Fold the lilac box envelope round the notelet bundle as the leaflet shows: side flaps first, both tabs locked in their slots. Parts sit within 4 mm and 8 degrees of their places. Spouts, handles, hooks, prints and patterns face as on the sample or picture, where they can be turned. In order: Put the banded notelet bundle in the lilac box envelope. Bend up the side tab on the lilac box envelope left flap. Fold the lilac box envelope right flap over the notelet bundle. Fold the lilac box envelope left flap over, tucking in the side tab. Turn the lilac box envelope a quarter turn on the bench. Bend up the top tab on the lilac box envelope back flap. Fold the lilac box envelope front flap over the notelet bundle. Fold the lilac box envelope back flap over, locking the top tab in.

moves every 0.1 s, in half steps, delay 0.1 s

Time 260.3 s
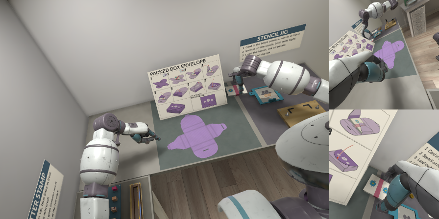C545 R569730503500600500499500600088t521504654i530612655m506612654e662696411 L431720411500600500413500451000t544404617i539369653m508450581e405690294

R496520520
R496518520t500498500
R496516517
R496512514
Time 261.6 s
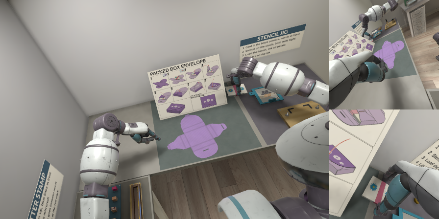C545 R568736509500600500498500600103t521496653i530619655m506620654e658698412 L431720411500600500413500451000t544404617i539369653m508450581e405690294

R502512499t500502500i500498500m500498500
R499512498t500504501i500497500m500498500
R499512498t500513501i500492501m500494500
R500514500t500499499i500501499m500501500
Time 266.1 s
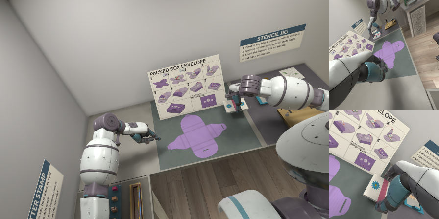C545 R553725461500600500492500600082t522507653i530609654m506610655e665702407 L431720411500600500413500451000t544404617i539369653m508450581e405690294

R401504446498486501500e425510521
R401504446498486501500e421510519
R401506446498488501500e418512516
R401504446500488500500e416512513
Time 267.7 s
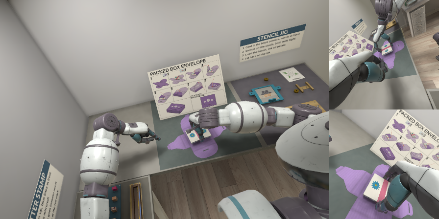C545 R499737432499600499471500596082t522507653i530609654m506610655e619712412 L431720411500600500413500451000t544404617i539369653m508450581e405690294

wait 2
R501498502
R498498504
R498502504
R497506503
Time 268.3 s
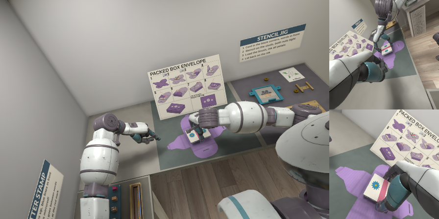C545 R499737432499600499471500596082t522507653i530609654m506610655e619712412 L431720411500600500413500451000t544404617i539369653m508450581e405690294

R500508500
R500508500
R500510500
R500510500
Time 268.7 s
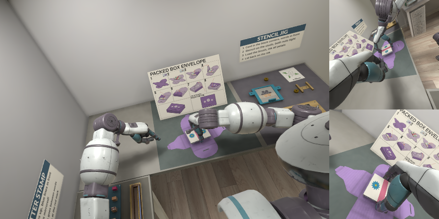C545 R499739432499600499471500596082t522507653i530609654m506610655e619713411 L431720411500600500413500451000t544404617i539369653m508450581e405690294

R500510500
R500510500
R500510500
R500510500
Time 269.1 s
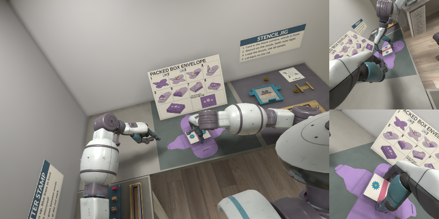C545 R499741432499600499471500596082t522507653i530609654m506610655e619714411 L431720411500600500413500451000t544404617i539369653m508450581e405690294

R500508500
R500498500
hold
R500500500
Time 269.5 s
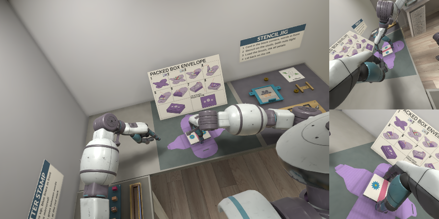C545 R499741432499600500471500596082t522507653i530609654m506610655e619714410 L431720411500600500413500451000t544404617i539369653m508450581e405690294

hold
hold
hold
R500500500502500499500t500507500i500496500m500497500
R500500500502498499500t501500500i500499500m500499500
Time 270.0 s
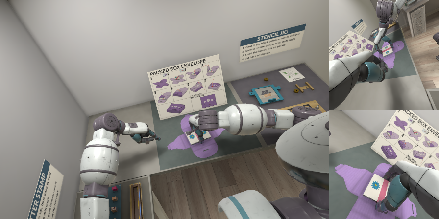C545 R499741432499600499471500596082t522507653i530609654m506610655e619714410 L431720411500600500413500451000t544404617i539369653m508450581e405690294

R500500500502498499500t500499500i500501500m500501500
hold
R500496500t499500500i500501500m500502500
R500490500t500499500i500502500
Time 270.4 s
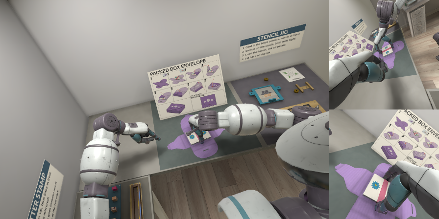C545 R499741432500600500470500595085t522505653i530610654m506611655e619714411 L431720411500600500413500451000t544404617i539369653m508450581e405690294

R500480500t500495500i500506500m500505500
R500470500t500492500i500508500m500508500
R500460500t500490500i500509500m500510500
R500454500t500490500i500507501m500511500
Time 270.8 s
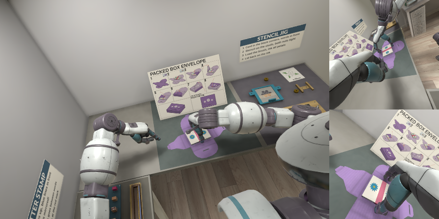C545 R499737432500600500470500595099t522499653i530618654m506618655e618713411 L431720411500600500413500451000t544404617i539369653m508450581e405690294

R500460500t500493500i500505501e492478512
R500470500i500504500m500504500e495482510
R500486500e497490505
hold
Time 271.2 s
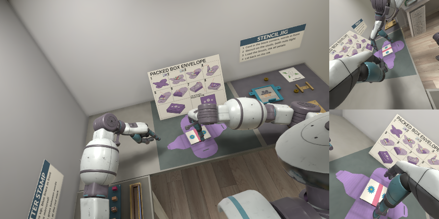C545 R499730432500600500470500595116t521490653i530626655m506626655e617709413 L431720411500600500413500451000t544404617i539369653m508450581e405691294

hold
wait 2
Rt521510502i501510496m500504500
Rt558546495i502524489m500521497
Rt572581474i505541475m500544487
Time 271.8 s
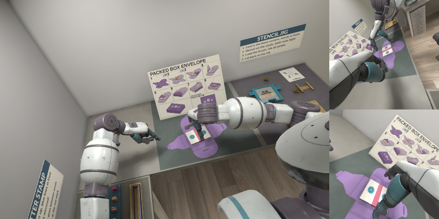C545 R499729432500600500470500595116t526491654i530627654m506627655e617709413 L431720411500600500413500451000t544404617i539369653m508450581e405690294

Rt547604450i506541471m501552475
Rt497596444i506531473m501533482
Ri503514485m501516487
Rt479525486i501504496m500508492
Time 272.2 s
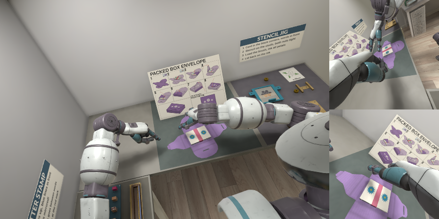C545 R499730432500600500470500596056t598600608i536670628m506681634e617709413 L431720411500600500413500451000t544404617i539369653m508450581e405690294

Rt490505499i501499501m500496503
Rt493493511i502489510m500438527
Rt487483518i504481516m501378504
Rt477476519i503475518m501380451
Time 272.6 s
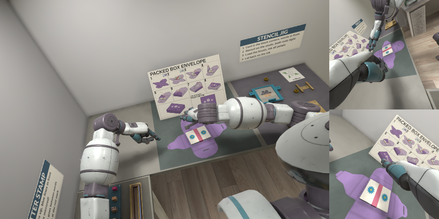C545 R499729432500600500470500595026t574623598i538671628m506670643e617709413 L431720411500600500413500451000t544404617i539369653m508450581e405690294

Rt475479512i501474515m500429430
Rt481491503i499481509m500482449
Rt492497500
Rt498496502m500500492
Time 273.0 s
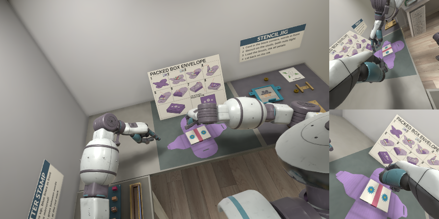C545 R499730432500600500470500595000t547599616i540639648m507549588e617709413 L431720411500600500413500451000t544404617i539369653m508450581e405690294

Rt500496502m500501496
R499500498500496500500t500497501
R496500498500488500500 L500502500
R495502497501478502500 L503504500500500503500
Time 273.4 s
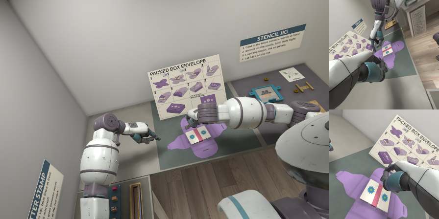C545 R499730432500600500469500595000t545596617i540636649m507550580e617709413 L431720411500600500413500451000t544404617i539369653m508450581e405691294

R492504497501470502500 L503508500498500504500
R490504495500464503500 L504508502498500504500
R490504495500462503500 L504510502497500505500
R490504495500462503500e531492502 L504514502498500507500
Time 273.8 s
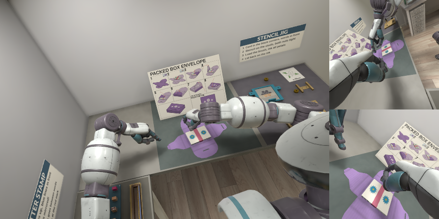C545 R497730431500600501452499588000t545596617i540636649m507550580e621708414 L431722411498600499413498451000t544404617i539369653m508450581e405691294

R490504495500462503500e527490503 L504516502498500507500
R489502496500460503500e527490503 L506518500498500510500
R490504495500460503500e523496501 L506520500496500511500
R489504496498462504500e520494501 L506520500496500511500
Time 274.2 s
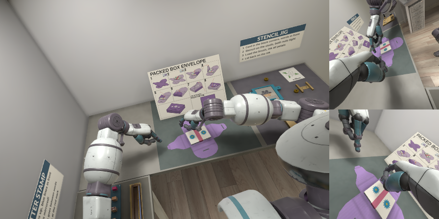C545 R495731430498600501430498571000t545596617i540636649m507550580e626706414 L432725411493600498413493451000t544404617i539369653m508450581e405691295

R489504496498462504500 L506520500498500510500
R489504496500460503500 L507520502498500510500
R490504495500460503500 L507522502497500508500
R490504495500462503500 L504522502497500505500
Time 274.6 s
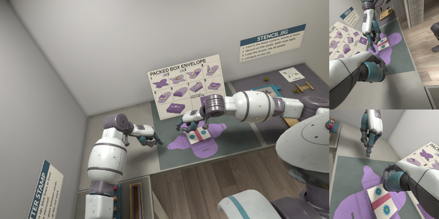C545 R492732429497600501413497550000t545596617i540636649m507550580e629705415 L433729412485599496414485452000t544404617i539369653m508450581e405692296

R489502496500462503500 L501520502498500504500
R488502495500462503500 L503518500500500506500
R488504495500462503500 L503518500
R488504495500462503500 L503516500500500503500
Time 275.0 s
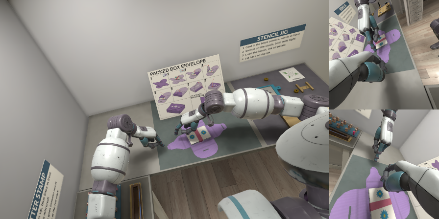C545 R490732428495600500403495525000t545596617i540636649m507550580e629704415 L434733412481598494414481452000t544404617i539369653m508450581e406693297

R489506496500462503500e488490505 L500514500
R489512496498466501500 L500510500
R490520498498472501500 L500510500
R490530498498484501500 L500508500
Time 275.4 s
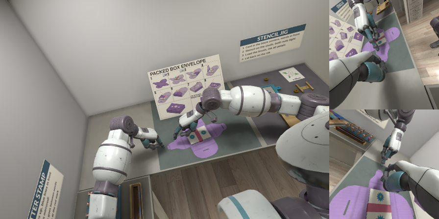C545 R488734428494600499400494499000t545596617i540636649m507550580e627702416 L434736412480598494415480452000t544404617i539369653m508450581e406694297

R492536499500492500500 L500506500
R493534501500498500500
R496522501 L500502500
R498512501
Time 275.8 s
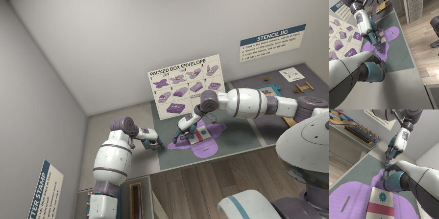C545 R486740427494600498401494491000t545596617i540636649m507550580e624705415 L434737412480598494415480452000t544404617i539369653m508450581e406694297

hold
hold
hold
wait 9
Lt500510510i492490496
